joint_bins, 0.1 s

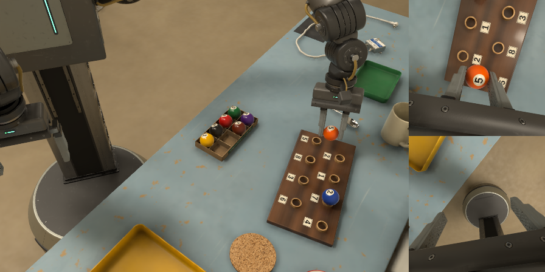R joints 137 -8 -130 103 -34 36 -157, 456 7 995, 0 0 -100, 0 -100 0, 110. L joints -29 107 -1 84 -42 20 60, 444 682 857, 30 -7 -95, -61 -78 -14, 36. Torso joints 658. Camera 965 197 1554, -64 19 -75, 28 96 0

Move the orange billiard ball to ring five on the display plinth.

128 128 128 128 128 128 128 255 143 126 117 134 125 124 127 60 128
